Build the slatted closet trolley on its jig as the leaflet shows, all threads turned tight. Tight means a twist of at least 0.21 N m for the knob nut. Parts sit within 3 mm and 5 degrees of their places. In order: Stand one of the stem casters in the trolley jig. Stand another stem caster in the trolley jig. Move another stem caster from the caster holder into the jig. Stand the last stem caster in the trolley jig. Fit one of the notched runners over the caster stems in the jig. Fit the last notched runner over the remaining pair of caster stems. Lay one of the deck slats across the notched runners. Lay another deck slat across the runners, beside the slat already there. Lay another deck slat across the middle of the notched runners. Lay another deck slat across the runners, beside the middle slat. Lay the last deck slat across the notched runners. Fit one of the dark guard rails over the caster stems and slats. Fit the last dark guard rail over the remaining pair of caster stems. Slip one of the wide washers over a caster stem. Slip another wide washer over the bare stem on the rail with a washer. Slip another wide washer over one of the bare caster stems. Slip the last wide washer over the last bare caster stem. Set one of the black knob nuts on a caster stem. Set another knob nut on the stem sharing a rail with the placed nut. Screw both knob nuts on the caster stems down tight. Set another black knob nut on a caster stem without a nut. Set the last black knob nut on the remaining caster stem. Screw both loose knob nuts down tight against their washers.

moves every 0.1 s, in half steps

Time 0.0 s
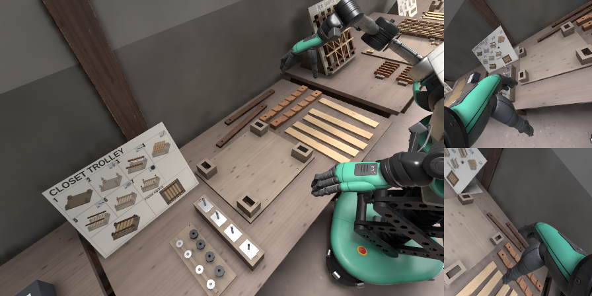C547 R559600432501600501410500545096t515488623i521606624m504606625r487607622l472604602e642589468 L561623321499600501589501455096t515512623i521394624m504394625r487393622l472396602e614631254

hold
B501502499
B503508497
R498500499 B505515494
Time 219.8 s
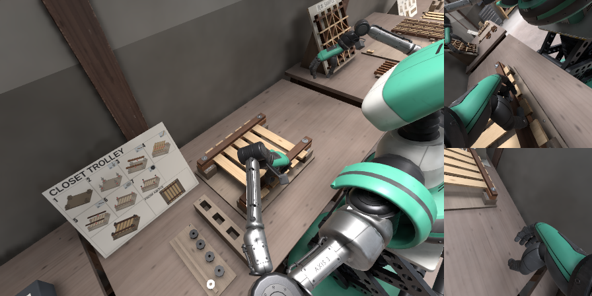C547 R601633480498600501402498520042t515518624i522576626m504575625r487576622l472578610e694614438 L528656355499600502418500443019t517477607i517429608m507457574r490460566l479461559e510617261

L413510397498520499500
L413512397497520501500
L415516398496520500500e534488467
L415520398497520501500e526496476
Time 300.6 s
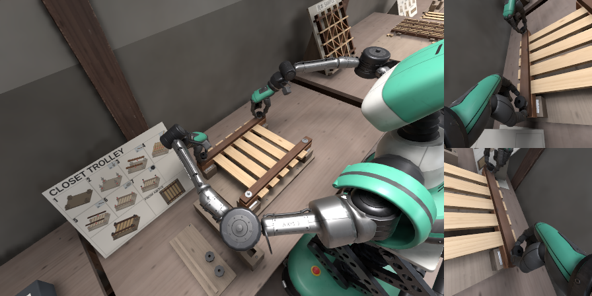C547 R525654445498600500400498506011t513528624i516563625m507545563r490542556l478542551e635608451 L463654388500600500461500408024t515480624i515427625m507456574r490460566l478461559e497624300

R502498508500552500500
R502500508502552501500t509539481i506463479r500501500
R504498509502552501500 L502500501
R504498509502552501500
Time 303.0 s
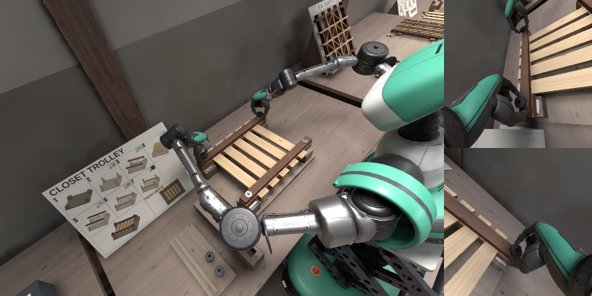C547 R526654446498600501423498564016t515525624i518568625m507545563r490543556l478542551e630603449 L463654388500600501461501408024t515480624i515427625m507456574r490460566l478461559e497624300

Rt500493500i499506500m500499506r500497503l500499503
Rt500495501i498508500r500498506l501498506
Rt501499501i498503500m500500506r500500504l500499504
Ri499500500m500500506r500500503
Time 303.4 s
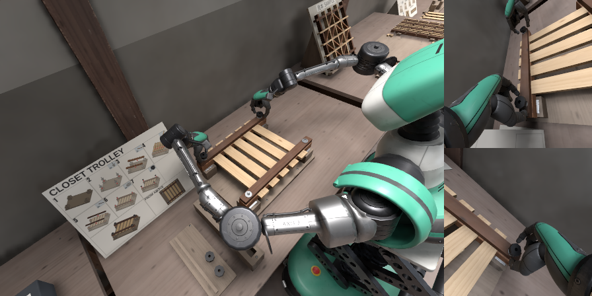C547 R526654446498600501423498564025t514519624i515575625m507544569r490541561l478540555e630603449 L463654388500600501461501408024t515480624i515427625m507456574r490460566l478461559e497624300

R501500498r500500502l500500502
hold
Rr500500502
Rr500500502l500500502
Rr500500502
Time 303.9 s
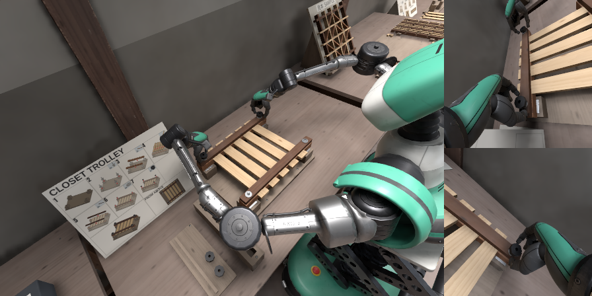C547 R526654446498600501423498564023t515520624i515574625m507543574r490541565l478540558e630603449 L463654388500600501461501408024t515480624i515427625m507456574r490460566l478461559e497624300

Rr500500502
R500488500l501500501 L500488500
R500466500l501499501e502482497 L500466500
R500452500e499476494 L500452500
R501450498e500480496 L503450499
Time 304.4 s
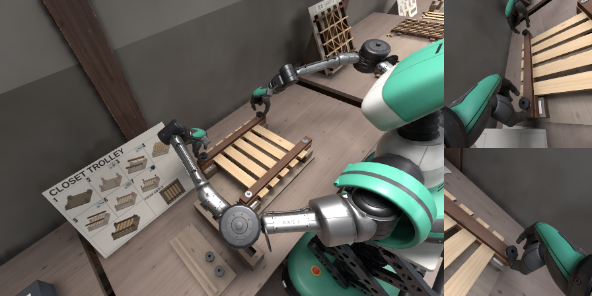C547 R526650446498600501423498564023t515520624i515574625m507543574r490541566l479539560e630601449 L463649388500600501461501408024t515480624i515427625m507456574r490460566l478461559e496622301

R501464498e498486496 L503464499
R500482500 L500482500
hold
hold
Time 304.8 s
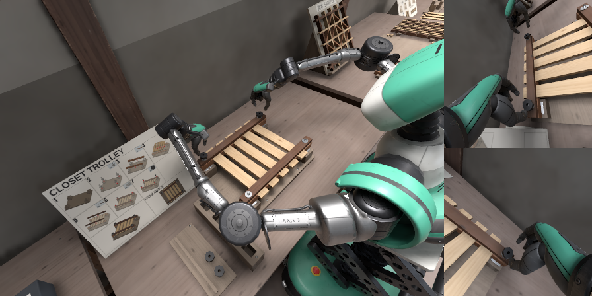C547 R526644446498600501423498564023t515520624i515574625m507543574r490541566l479539560e630599448 L463644388500600501461501408024t515480624i515427625m507456574r490460566l478461559e496620302

hold
B497502500
B487506500
B473512500
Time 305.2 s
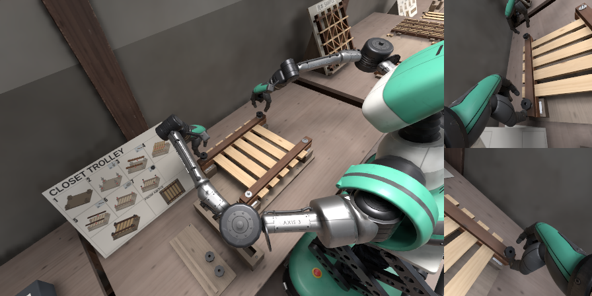C547 R527645444498600500423498564023t515520624i515574625m507543574r490541566l479539560e631599446 L464645386500600500461500408024t515480624i515427625m507456574r490460566l478461559e497620300

B461518500
B453522500
B448524500
L500500500 B449524499
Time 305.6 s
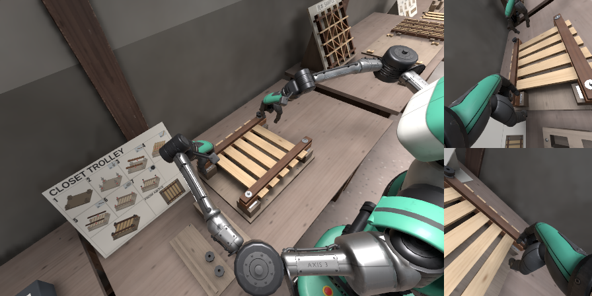C547 R534643424498600501423497564023t515520624i515574625m507543574r490541566l479539560e638599426 L471643366500600501461501408024t515480624i515427625m507456574r490460566l478461559e504620280

B454521499
B463517500
B475511500
B489505500
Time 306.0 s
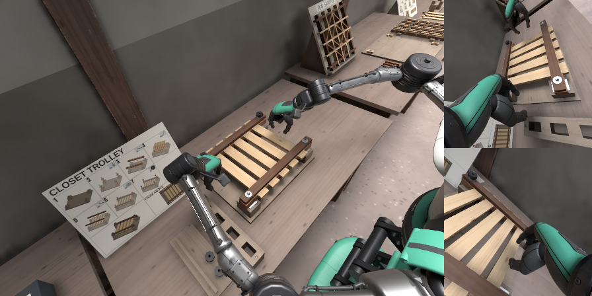C547 R540643406497600502423497564023t515520624i515574625m507543574r490541566l479539560e643599410 L477643348500600501461501408024t515480624i515427625m507456574r490460566l478461559e509620263

hold
hold
hold
hold
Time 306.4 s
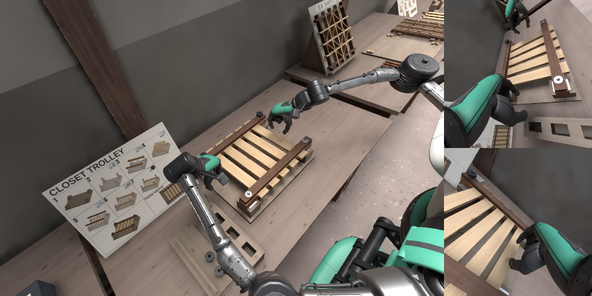C547 R539644407498600501423498564023t515520624i515574625m507543574r490541566l479539560e644599409 L477644350500600500461500408024t515480624i515427625m507456574r490460566l478461559e509620263

R521494504500496500500 L501504484500488500500t500502500i500498500
R541494518500492500500 L497516475500476500500
R565490528500488500500 L493524463500462500500
R582484534500484500500 L491526450500452500500
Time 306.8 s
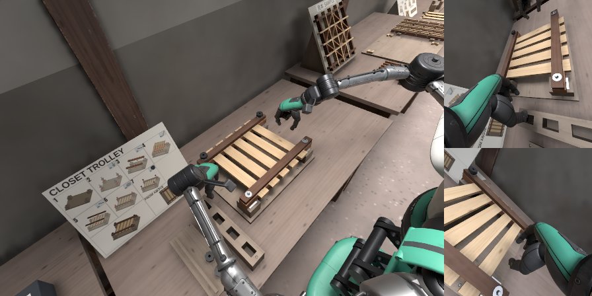C547 R549642412498600501419497559023t515520624i515574625m507543574r490541566l479539560e652600411 L475647343500600500481500402026t515482624i515425625m507456574r490460566l478461559e510622254

R598478539500482500500e606510507 L490532437502444501500
R607478543499480497500e612512499 L491536431502438501500
R613478546499478497500e612516490 L489538430500434500500
R611478548498478499500 L488536432500434500500
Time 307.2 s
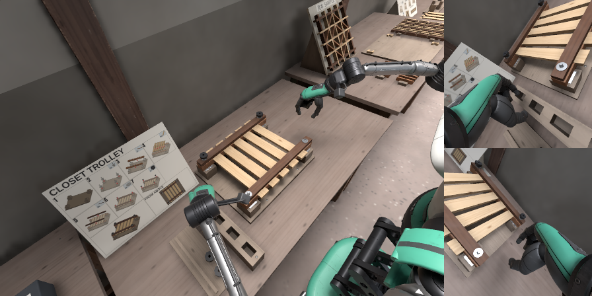C547 R572638421498600502411497546023t515520624i515574625m507544574r490541566l479539560e676603412 L473655329499600501527501404027t515482624i515425625m507456574r490460566l478461559e516621234

R611478548498478499500 L488538432500436500500
R613480546499478497500 L488538432500436500500
R611480548499478497500 L488538432500434500500
R610482547499478497500 L488538432500434500500
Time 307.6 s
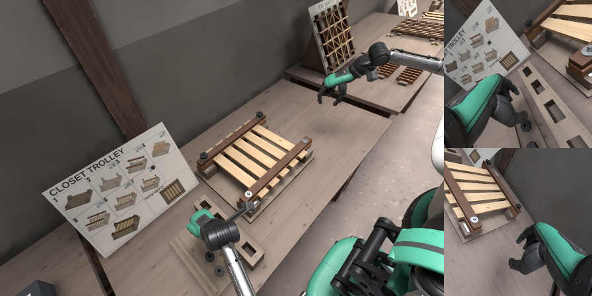C547 R596634432498600502405497531023t515520624i515574625m507543574r490541566l479539560e696609406 L471663314499600501569501427027t515482624i515425625m507456574r490460566l478461559e524617220

R600484543499480497500 L488534436500440500500
R586488537498482499500 L490534444500446500500
R563494527498488499500 L492534460500460500500
R542498519501492498500 L495534474500474500500
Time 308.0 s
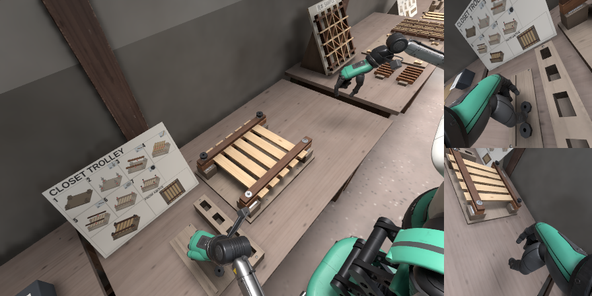C547 R612632439498600502402498521023t515520624i515574625m507543574r490541566l479539560e706613400 L469671304499600501589501455027t515482624i515425625m507456574r490460566l478461559e529615215

R521500511 L498524487500488500500
L498510496
hold
L500500500
hold
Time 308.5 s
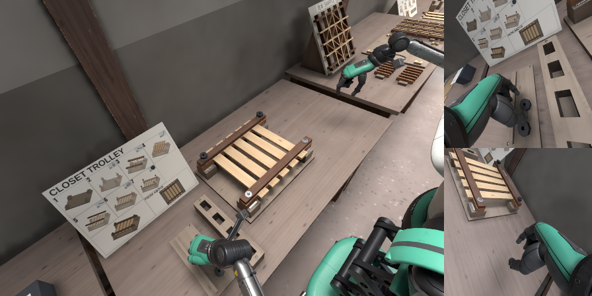C547 R614632440499600502402498520023t515520624i515574625m507544574r490541566l479539560e707613399 L469673303499600501591501458027t515482624i515425625m507456574r490460566l478461559e529615215

hold
hold
R500500500
hold
R502500501
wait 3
L500516500498498499500
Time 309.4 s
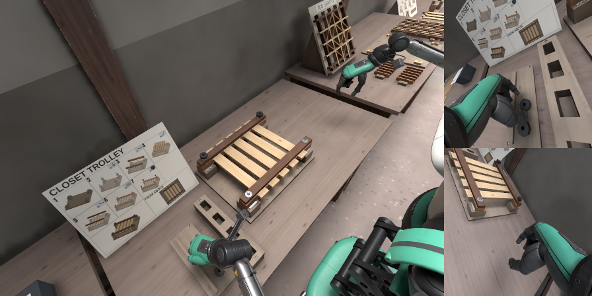C547 R614632440499600502402498520023t515520624i515574625m507543574r490541566l479539560e707613399 L469673303499600501591501458027t515482624i515425625m507456574r490460566l478461559e529615215

L499530497
L499534497
L498526499500498500500
L500514500
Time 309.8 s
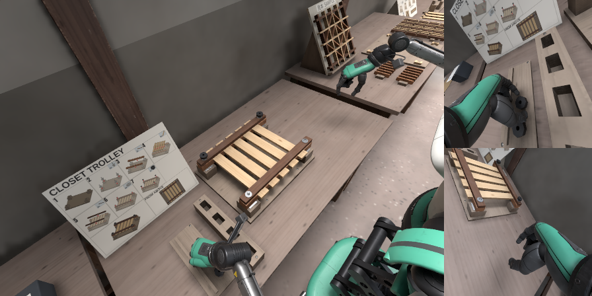C547 R614632440499600502402498520023t515520624i515574625m507543574r490541566l479539560e707613399 L469680302500600500591500459027t515482624i515425625m507456574r490460566l478461559e528616216

hold
hold
Lt500497500i500503500
Lt500495500i500505500
Li500505500
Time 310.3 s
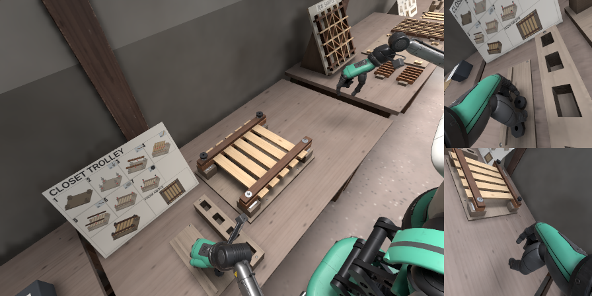C547 R614632440499600502402498520023t515520624i515574625m507544574r490541566l479539560e707613399 L469680302500600500591500459023t515480624i515427625m507456574r490460566l478461559e528616216

Lt500496500i500505500
Lt500497500i500505500
Lt500497500i500505500
Lt500497500i500505500
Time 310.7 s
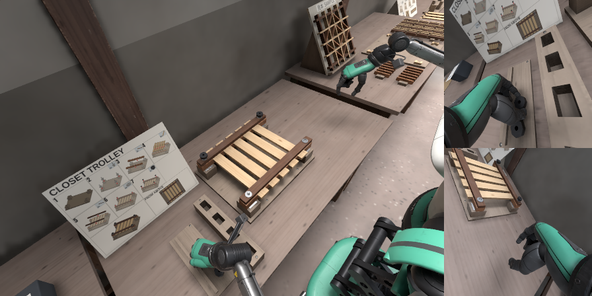C547 R614632440499600502402498520023t515520624i515574625m507543574r490541566l479539560e707613399 L469680302500600500591500459017t515476624i515432626m507456574r490460566l478461559e528616216

Lt500499500i500501500
Lt500496499i501506498
Lt501490498i502511497m500500497r500500497l501499498
Lt501486497i502514496
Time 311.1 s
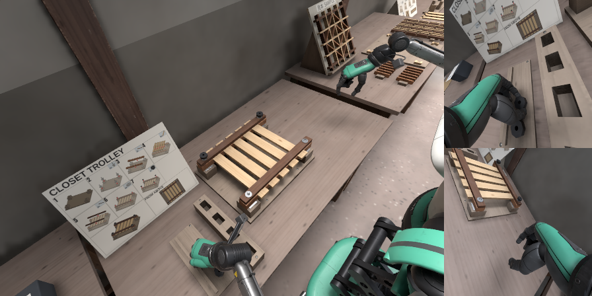C547 R614632440499600502402498520023t515520624i515574625m507543574r490541566l479539560e707613399 L469680302500600500591500459015t515475624i515435625m507456572r490460565l479461558e528616216

Lm500500497r500500497l501499497
Lt501485496i502513496m500500497r500500497l501500498
Lm500500497r500500497l500500498
Lm500500497r500500497l500500498
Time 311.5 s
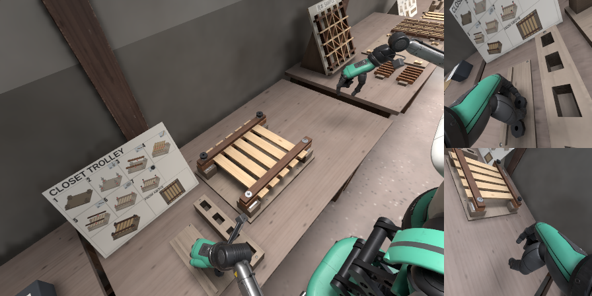C547 R614632440499600502402498520023t515520624i515574625m507543574r490541566l479539560e707613399 L469680302500600500591500459014t515474624i516435625m507456569r490460562l479460556e528616216

Lm500500497r500500497l500500498
hold
L502496501m500500497r500499497l500499498
L503478502
L507456507m500500497l500499498
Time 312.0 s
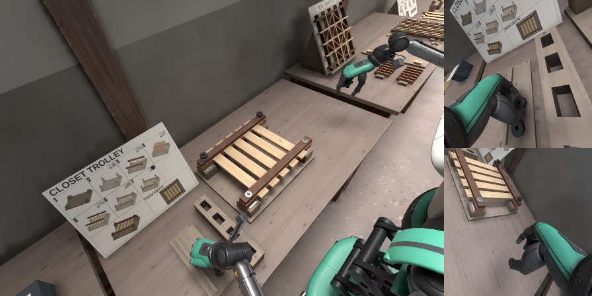C547 R614632440499600502402498520023t515520624i515574625m507544574r490541566l479539560e707613399 L469679302500600500591500459014t515474624i516435625m507456565r490459558l478459553e528616216

L520436522500502500500
L536426537500504500500m500499498r500499499l500499498
L555428555500504500500
L570434569500504500500
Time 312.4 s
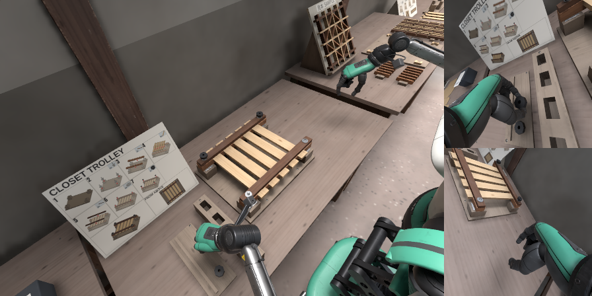C547 R614632440499600502402498520023t515520624i515574625m507543574r490541566l479539560e707613399 L476664310499600501591501458014t515474624i516435625m507455563r490458557l478458551e527616218

L578444579498506499500r499499499
L580448583498506499500e456516564
L582454584500506500500e456514579
L584456585500506500500
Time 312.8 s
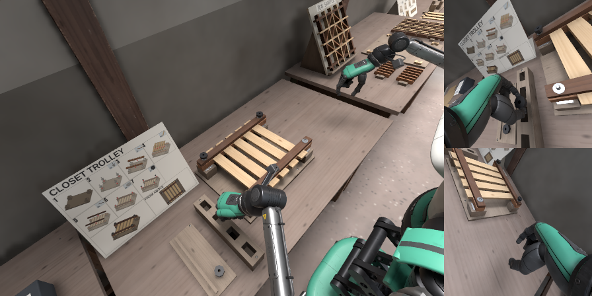C547 R614632440499600502402498520023t515520624i515574625m507544574r490541566l479539560e707613399 L491654325499600500589501454014t515474624i516435625m507455562r490458556l478458550e518619231

L587470584501506498500
L587476587501506498500
L589486588500506500500e475508616
L589492588500506500500e485502620
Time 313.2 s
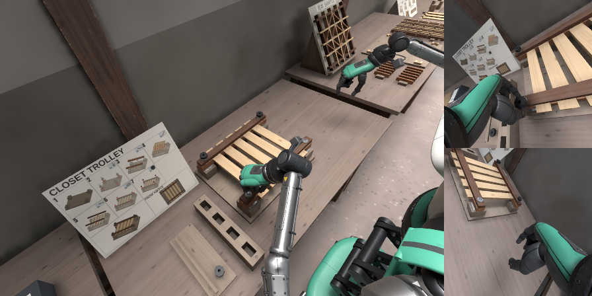C547 R614632440499600502402498520023t515520624i515574625m507543574r490541566l479539560e707613399 L511648346500600501587500450014t515474624i516435625m507455562r490458556l478458550e510622253

L589494588500506500500e495502622
L589494588500506500500e507502622
L589494588501506498500t502486497r500499500e518498622
L589496588501506498500e525480612
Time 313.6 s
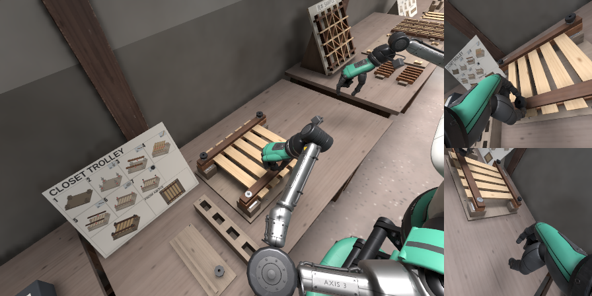C547 R614632440499600502402498520023t515520624i515574625m507544574r490541566l479539560e707613399 L530646365500600500585500447014t515474624i516435625m507455562r490457556l478458550e511622280

L589496588500508500500e532468607
L589492588502508501500e543458602
L590494586500506500500e550460597
L588494585501506498500e560470593
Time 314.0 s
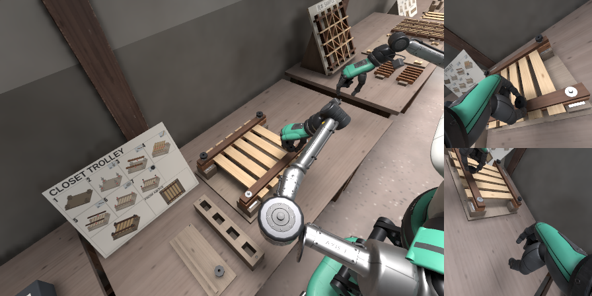C547 R614632440499600502402498520023t515520624i515574625m507543574r490541566l479539560e707613399 L546646382500600500582500443014t516474624i516435625m507455562r490457556l478458550e520614302

L583496579503506499500e561472580
L573496571503506499500e560466566
L555502555e549478547
L536506537
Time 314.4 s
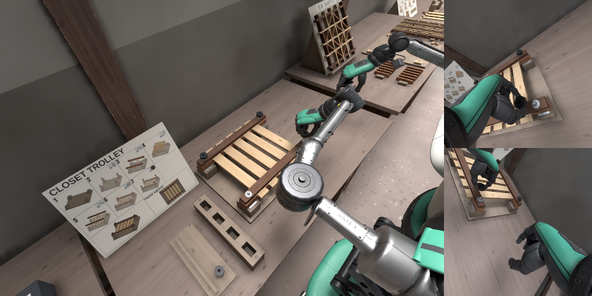C547 R614632440499600502402498520023t515520624i515574625m507544574r490541566l479539560e707613399 L564645400500600500580500440014t516474624i516435625m507455562r490457556l478458550e532608317

L517508518
hold
L500502500
hold
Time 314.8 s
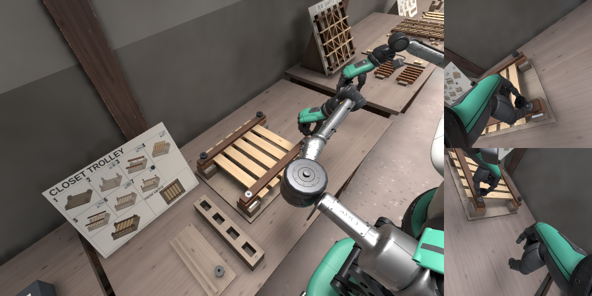C547 R614632440499600502402498520023t515520624i515574625m507544574r490541566l479539560e707613399 L566647402501600500580500440014t516474624i516435625m507455562r490457556l478458550e534609319

L500500500
hold
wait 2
L499500497500502500500
L500504496
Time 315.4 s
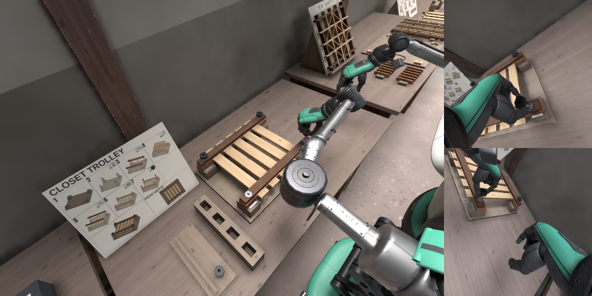C547 R614632440498600502402498520023t515520624i515574625m507544574r490541566l479539560e707613399 L566647402501600500579500439014t516474624i516435625m507455562r490457556l478458550e534609319

L500508496499502502500
L502510497
L501510498
L500510500
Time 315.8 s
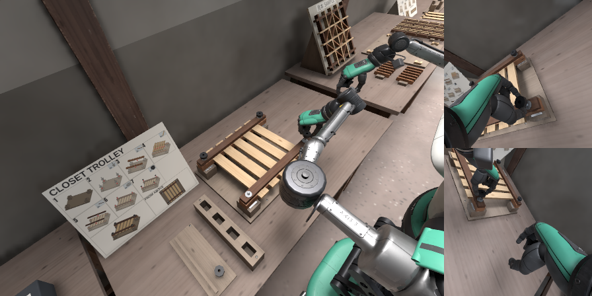C547 R614632440499600502402498520023t515520624i515574625m507544574r490541566l479539560e707613399 L567649402500600500579500438014t516474624i516435625m507455562r490457556l478458550e534610319

L500512500
L500512500
L501510498
L501510498
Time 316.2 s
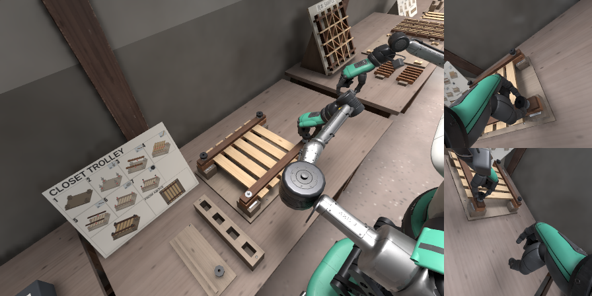C547 R614632440499600502402498520023t515520624i515574625m507543574r490541566l479539560e707613399 L567652402500600500579500438014t516474624i516435625m507455562r490457556l478458550e534611319

L498510499
L498508499
L500504500
hold
hold
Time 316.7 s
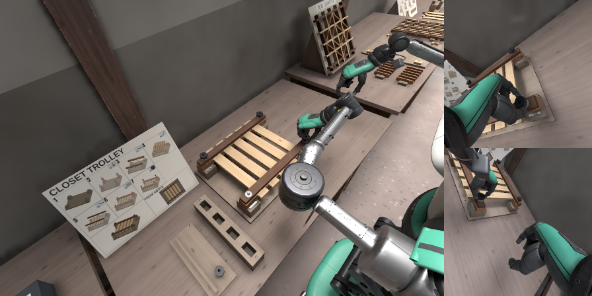C547 R614632440499600502402498520023t515520624i515574625m507544574r490541566l479539560e707613399 L567653402500600500579500439014t516474624i516435625m507455562r490457556l478458550e533612319

Lt501490498i501509498
Lt500497499i500503499
Lt500501500i500499500
Lt500501500i500499500
Lt500502500i500498500
Lt500502500i500498500
Lt500506500i500494500m500501502r500501502l500501501
Lt500504500m500501507r500503503l500501503
Li500495500m500502507r501504505l501502506
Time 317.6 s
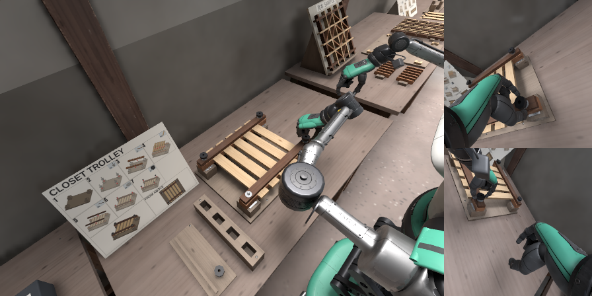C547 R614632440499600502402498520023t515520624i515574625m507544574r490541566l479539560e707613399 L567653402500600500579500438023t515480624i515428625m507456565r490458557l478459552e533612319

Lm499501507r500501506l501501504
Lm499500506r500500505
Lr500500503l501501503
Lr500500502
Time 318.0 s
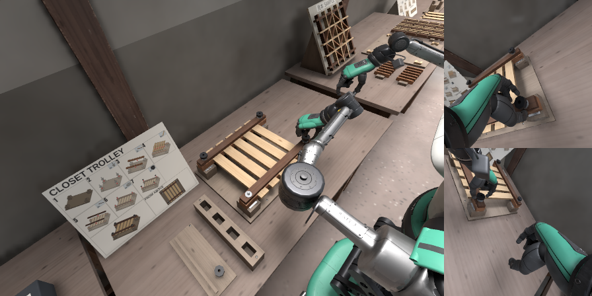C547 R614632440499600502402498520023t515520624i515574625m507543574r490541566l479539560e707613399 L567653402500600500579500438025t515481624i515426625m506457572r490460563l478460556e533612319

Lr500500502
L501494498l500500502
L499476497r500500501
L494458491502502501500t500501500i500499500r500500501
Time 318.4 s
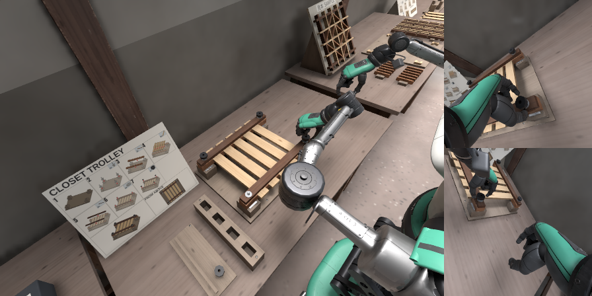C547 R614632440499600502402498520023t515520624i515574625m507544574r490541566l479539560e707613399 L567652402500600500579500438025t515481624i515425625m506457574r490460565l479461559e533612319

L474456470502504501500
L452466444500508500500e448486444
L432484420498512499500e429496416
L421500407498514499500e423508393
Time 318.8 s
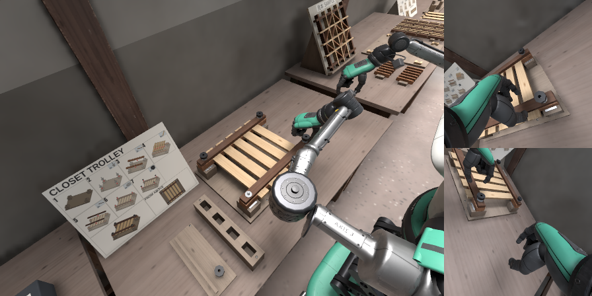C547 R614632440498600502402498520023t515520624i515574625m507543574r490541566l479539560e707613399 L558644391499600501575501434026t515482624i515424625m506456574r490460566l479461559e524609308

L417508402498514499500e430516381
L417510402500514500500e440518369
L417510402500514500500e454518361
L417510402498514499500e469516356
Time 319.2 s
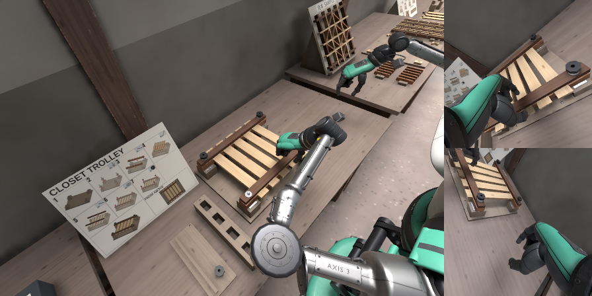C547 R614632440498600502402498520023t515520624i515574625m507544574r490541566l479539560e707613399 L543646373499600501569501427026t515482624i515424625m506456574r490460566l479461559e511613280

L417508402498514499500
L419510403498514499500
L419508403498514499500
L417510402498514499500
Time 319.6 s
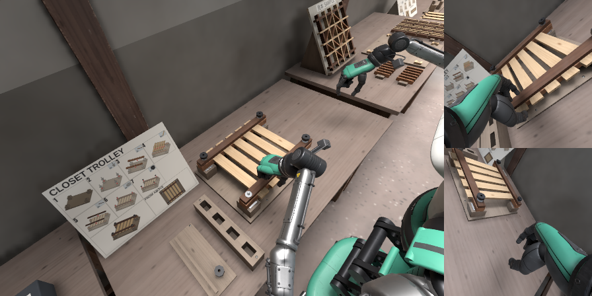C547 R614632440498600502402498520023t515520624i515574625m507544574r490541566l479539560e707613399 L523648349500600501560501420026t515482624i515424625m506456574r490460566l479461559e511616248

L417512402499514502500
L419516403499514502500
L420526406498514499500
L419534407498514499500
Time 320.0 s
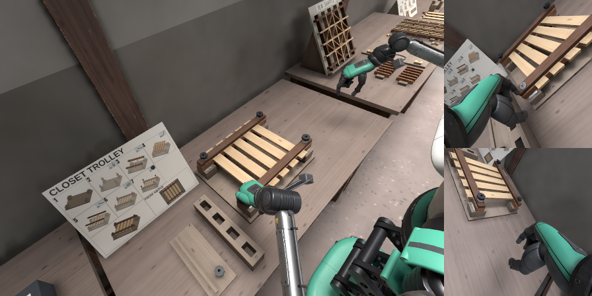C547 R614632440498600502402498520023t515520624i515574625m507544574r490541566l479539560e707613399 L506652328499600501551501414026t515482624i515424625m506456574r490460566l479461559e523616222

L421540407500512500500
L423542408500512500500e554500439
L424544410500514500500e545500457
L424546413500514500500e532500471
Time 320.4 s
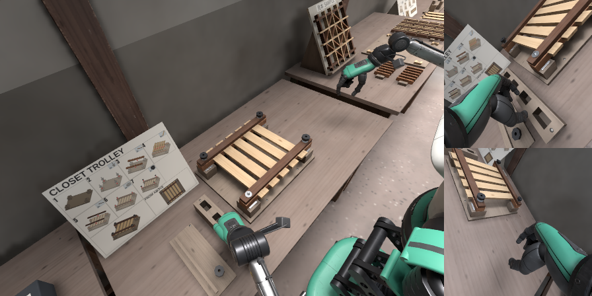C547 R614632440498600502402498520023t515520624i515574625m507543574r490541566l479539560e707613399 L490661308500600501543501410026t515482624i515424625m506456574r490460566l479461560e535615209

L431546417499512502500
L440540430501510503500
L459542449499508502500
L476534471
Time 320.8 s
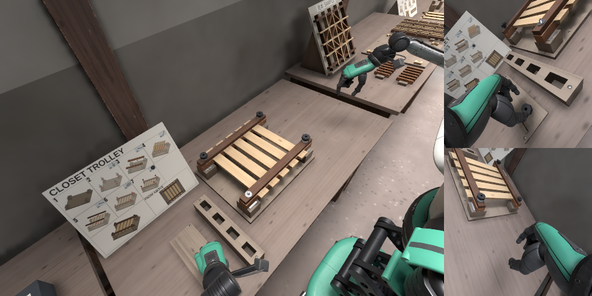C547 R614632440498600502402498520023t515520624i515574625m507544574r490541566l479539560e708613399 L477670293499600501536502407026t515482624i515424625m506456574r490460566l479461560e539615206

L491522488498502499500
L498508496
hold
L500500500
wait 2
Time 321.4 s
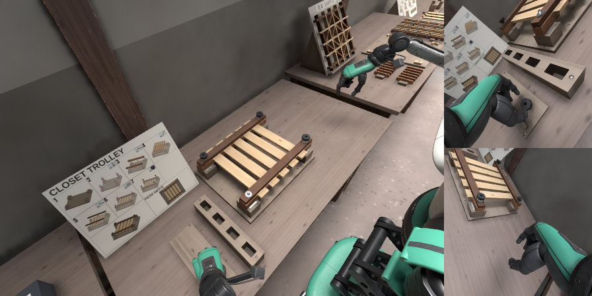C547 R614632440498600502402498520023t515520624i515574625m507544574r490541566l479539560e708613399 L476674292499600501535501406026t515482624i515424625m506456574r490460566l479461560e538615206

L502514501499502502500
L504528500501504503500
L504532500
L503524499
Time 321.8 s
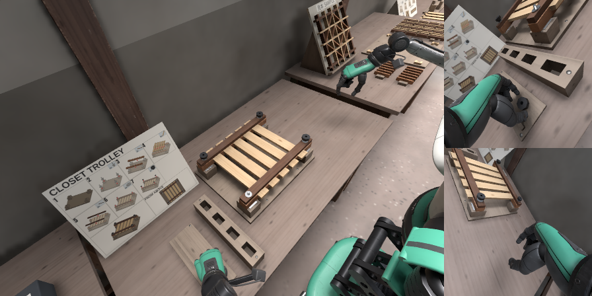C547 R614632440499600502402498520023t515520624i515574625m507544574r490541566l479539560e708613399 L476678292498600501533501406026t515482624i515424625m506456574r490460566l479461560e538615207

L501514498
L500504500
hold
Lt500497500i500502500
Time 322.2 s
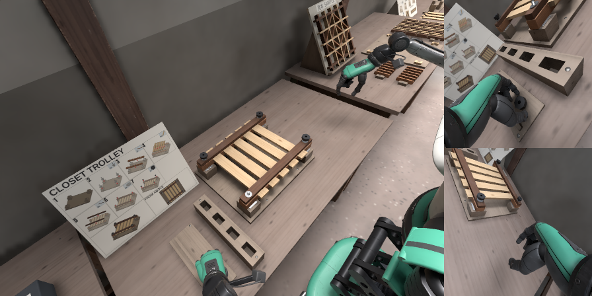C547 R614632440499600502402498520023t515520624i515574625m507543574r490541566l479539560e708613399 L476680292498600501533501406026t515482624i515424625m506456574r490460566l479461560e538615207

Lt500495500i500504500
Li500504500
Lt500496500i500504500
Lt499496500i499504500
